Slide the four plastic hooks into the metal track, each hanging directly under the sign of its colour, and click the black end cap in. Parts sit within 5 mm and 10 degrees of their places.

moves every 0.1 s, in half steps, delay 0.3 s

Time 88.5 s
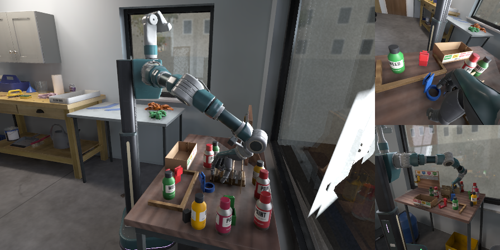C518 R532616445470594484452500588033t515514624i515580625m506543574r490540566l478539560e496528452

R444520518512526469500
R457528506506516481500
R473524500503508490500
R486514501
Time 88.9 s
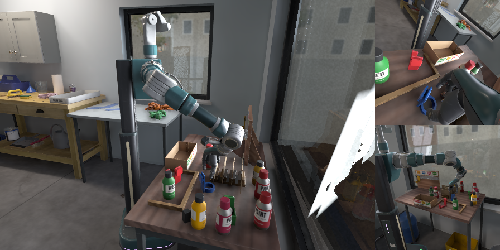C518 R523616452489599496467500594034t515514624i515581625m506543574r490540566l478539560e476525444

hold
hold
hold
R499498498t500506500i500494500
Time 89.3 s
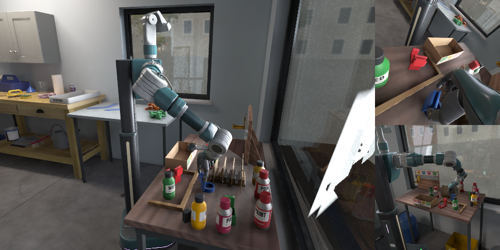C518 R519620452495600499472500596034t515514624i515581625m506543574r490540566l478539560e467524442

R499498496t500511500i500489500
Rt500512500i500488500
R498498501t500502500i500497500
Rt500507498i501493498m500500498r500500498l501500498
Rt501514496i502486496m500500497r500500497
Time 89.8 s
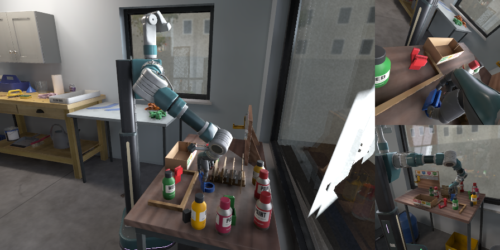C518 R519620451495600499472500596023t515520624i515573626m506543574r490540566l478539560e468524442

Rt501518496i502483496m500500497l501500497
R498494501m500500497r500500497
R498480494500496500500t501518496i501483496m500500497r500500497l500500498
R497468482500490500500m500500497l500500498
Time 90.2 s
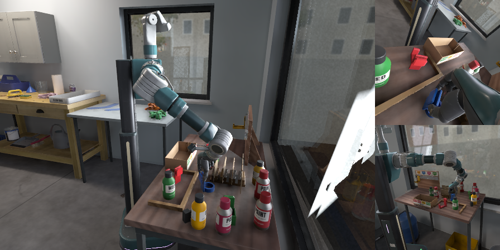C518 R519620451495600499472500596020t515523624i516571625m506543572r490540564l479539558e468524442

R496470456500474500500i502483496m500500497r500500497l500500498
R494484433500458500500
R494498423500454500500m500500497r500501497l500501498
R494510430498460501500
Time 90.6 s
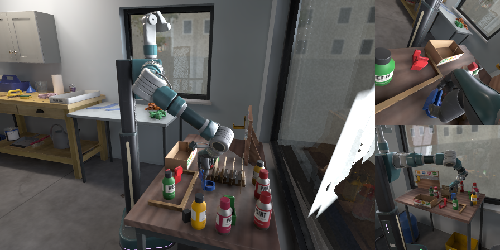C518 R518616446495600498465500593019t515523624i515571625m506543568r490540560l479539555e467524442

R494520455498474501500t502517496m500500497r499501498l500501498
R497526482498488501500
R496518498
R497506502m500501499r500501499l500501499
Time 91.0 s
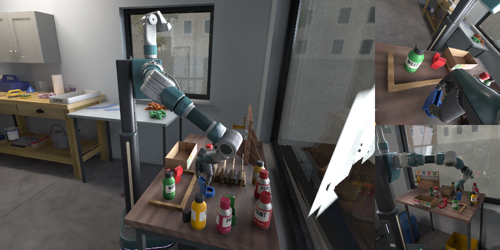C518 R518618433496600497441499581019t515523624i516571625m506543565r490541558l479540553e476526444

hold
hold
hold
Rt501509498i501491498
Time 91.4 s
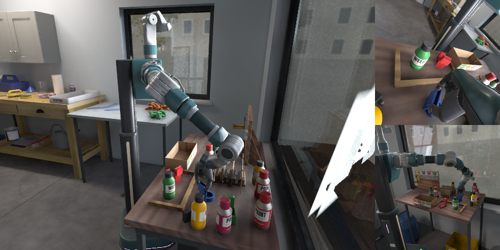C518 R518620432495600497440500580019t515523624i516571625m506544563r490542557l478541551e478526445

R498500504t499500500i500499500
Rt500499500i500501500
R500500503498498501500t500499500i500502500
R509502509493500510500t500499500i500502500
R517508517484500522500t500498500i500502500
R520514520477500529500t500492500i500508500m500499504r500500503l501498502
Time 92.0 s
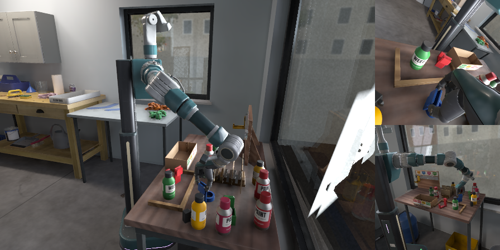C518 R518620432495600497440500580022t515522624i516572625m506544563r490542556l478542551e478526445

R515518517476500532500m500498507r500499504l501498503
R508520514476500532500i500504500m500498507r500497505l500498505
R503522510476500532500m500500506r500499505l500499504
R496526505477500529500m500501505r500500504
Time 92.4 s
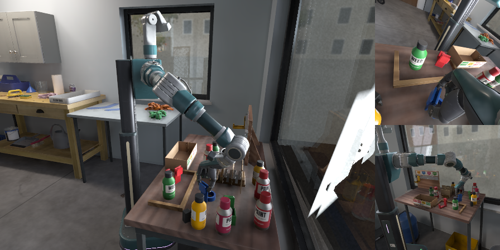C518 R521623434480597485440500580029t515517624i515578625m506544565r490542558l479540552e489529449

R493530500480500524500r500501503l501500502
R489528498489500515500r500500502
R486522495495500506500r500500502l500500502
R488512497
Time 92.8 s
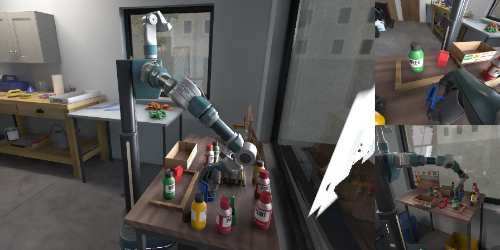C518 R521628435460587470440500580033t515513624i515580625m506543573r490540564l478539557e501537456

hold
hold
hold
R506496508500502500500t500501500
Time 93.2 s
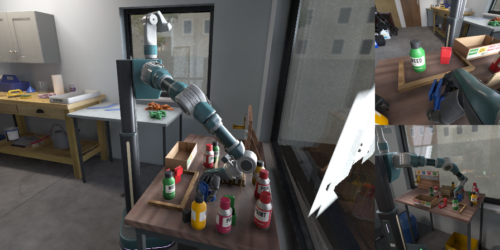C518 R519632434456584467440500580034t515513624i515580625m506543574r490540566l478539559e503540458

R513496511500504500500t500506500i500495500m500500499r500500499
R510496510t500501500i499500500m500500501r500499500
Ri499500500
Rm500500501r500500501
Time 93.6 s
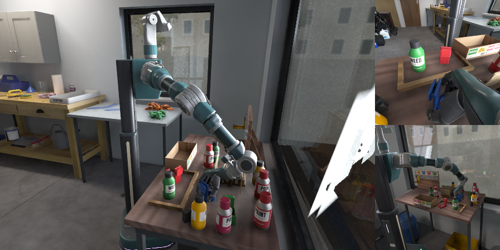C518 R520632434456584468440500580033t515514624i515580625m506543574r490540566l478539559e503540458

hold
hold
R497498502502502499500t500506500i500494500
Rt500511500i500489500
Rt500505500i501496500m500500499r500500499
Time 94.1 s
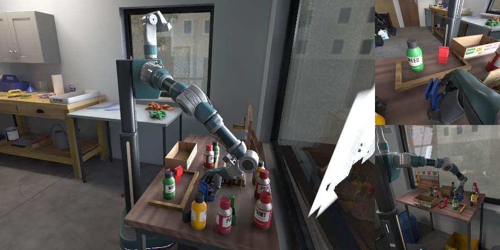C518 R521632435456584468441500581032t515514624i515579625m506543575r490540566l478539559e504540459

R497498502499500498500t500500501i500499500
Rt501503499i501494499
Rt501510498i501488498m500500497r500500498l501501498
Rt501516496i502483496r500500497
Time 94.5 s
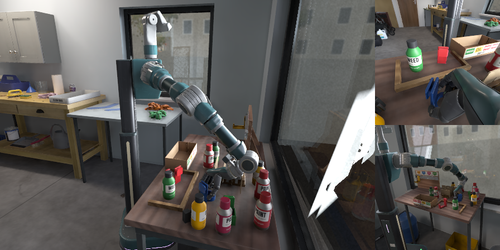C518 R521632435456584469442500581024t515520624i515574626m506543574r490540566l478539559e504541459

R497494502t501515497m500500497r500500497l501501497
R495476504t501516497i502484496m500500497r500500497
R495454504500498500500m500500497r500500497l500500498
R497432507500490500500m500500497r500500497l500500498
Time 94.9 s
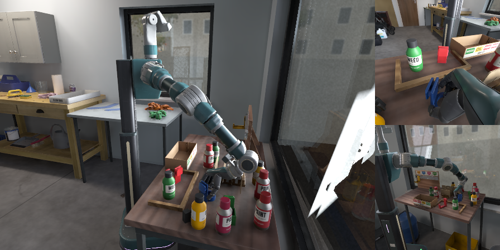C518 R521632435456584469442500581021t515521624i515571625m506543571r490540563l479540557e504540459

R502416513500480500500
R511408529500464500500m500500497r500501497l500501498
R519412540500452500500
R528428552500444500500m500500497r500501498l500501498
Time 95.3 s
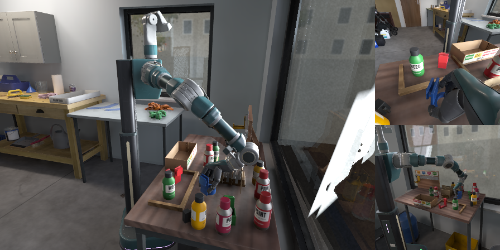C518 R521619436459584466436500577021t515521624i515571625m506543567r490540560l479540554e498531453

R533446555500442500500
R535464559501442502500m500501498r499501498l500501498
R535476559501442502500
R532486558502442499500e531488515
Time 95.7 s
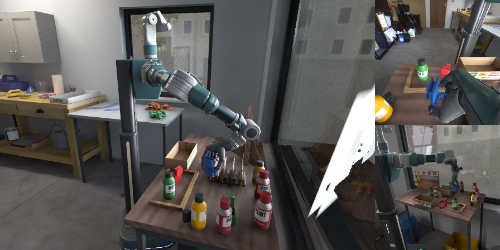C518 R527605444475585453413501549021t515521624i515571625m506543564r490541557l478541552e494524451

R534488557502444499500
R533492555503444500500
R532496554501444502500
R530498552500442500500
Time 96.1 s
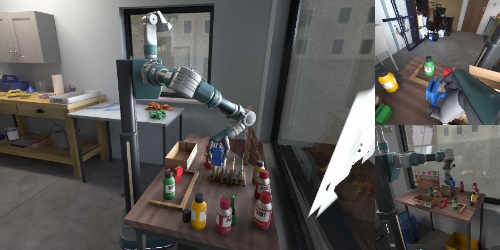C518 R535601456495585448401501510021t515521624i515571625m506544563r490542556l478542551e499521454

R532498554502442499500
R532498554502442499500
R533498553502444499500
R533498553500442500500
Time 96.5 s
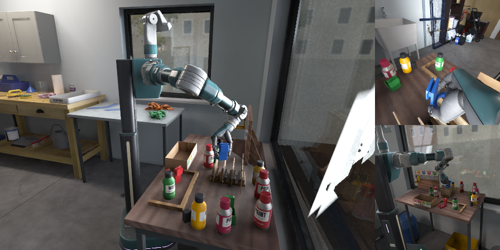C518 R543601466516586451405500470021t515521624i515571625m506544563r490542556l478542551e505521457

R536498553501442502500e525486521
R538498556501442502500e526484523
R542498561500442500500e526486523
R545498566500442500500
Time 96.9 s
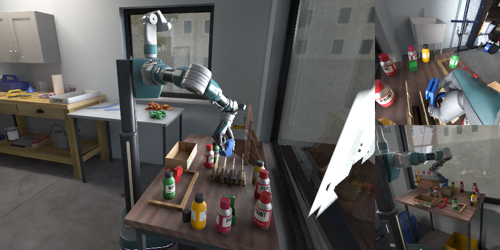C518 R551601477534586462425500434021t515521624i515571625m506544563r490542556l478542551e510519461

R548500569500444500500
R553504566500452500500
R552510558500462500500
R545514542500476500500
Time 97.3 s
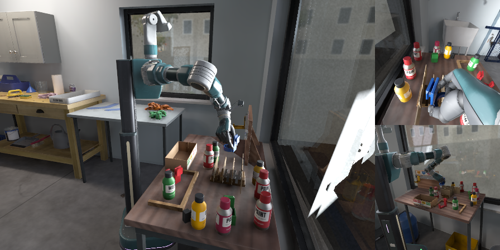C518 R561601491546586478457500410021t515521624i515571625m506544563r490542556l478542551e516517467

R534516527502488499500e515526517
R518512512
R505504504
R498496501500500500500
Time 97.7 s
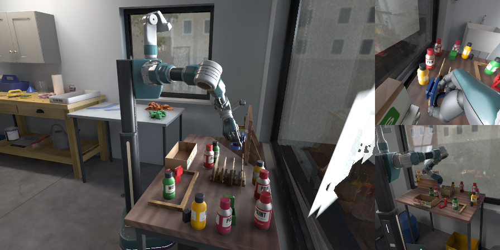C518 R571603501549586487475500403021t515521624i515571625m506544563r490542556l478542551e521519472

hold
hold
R499500506497498500500
R500500507496498498500
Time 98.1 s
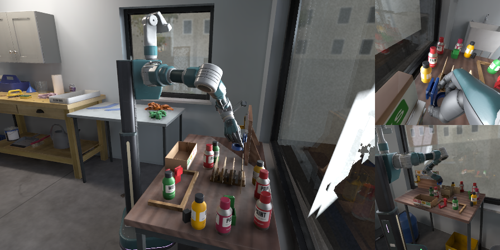C518 R571604501549587488475500403021t515521624i515571625m506544563r490542556l478542551e521520472

R500500507496500498500
R500500507496500498500
R499498508
R498498511
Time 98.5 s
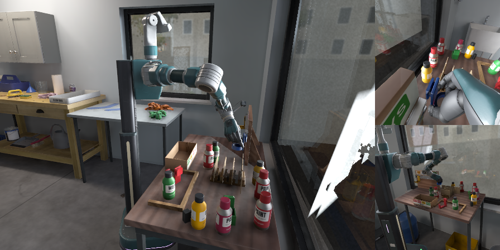C518 R572604502549586487476499403021t515521624i515571625m506544563r490542556l478542551e522520473

R499498513
R502498513
R502498513
R501498514
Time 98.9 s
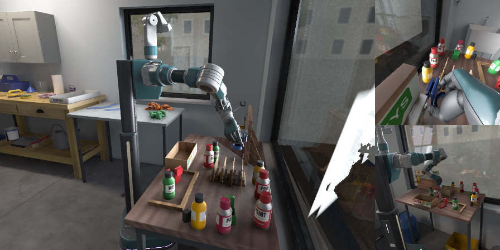C518 R572604503550586486476498403021t515521624i515571625m506544563r490542556l478542551e523521475

R502498516
R502498516
hold
hold
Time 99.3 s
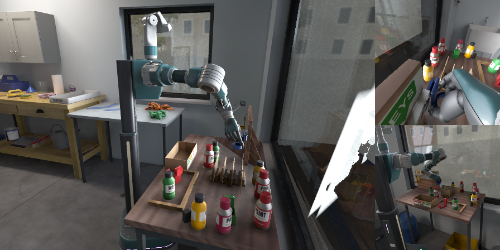C518 R573604506550585485476498403021t515521624i515571625m506544563r490542556l478542551e525521477

hold
hold
hold
R501498514
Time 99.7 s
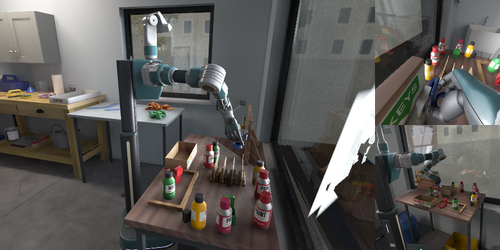C518 R573604507550585485476498403021t515521624i515571625m506544563r490542556l478542551e526521478

R506498528
R509500543
R512500551
R515498561
R517498571
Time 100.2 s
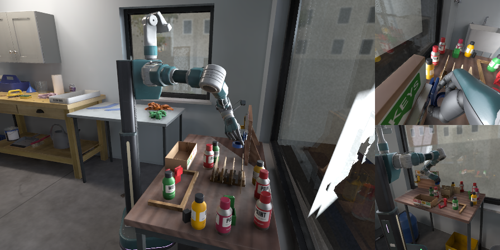C518 R574604510550586486476498403021t515521624i515571625m506544563r490542556l478542551e528522482

R520498582
R521498586
R523498590
R521500591
